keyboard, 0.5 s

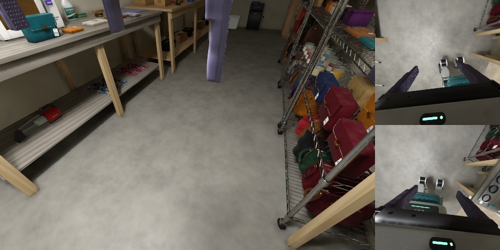R 93 54 134, 0 100 0, 100 0 -9, 128. L -162 42 258, 0 100 0, 100 0 -9, 128. Base. Head 5 41. Camera 371, 0 66 75, 100 0 0

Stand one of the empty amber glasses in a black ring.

B 81 -8 -11.1
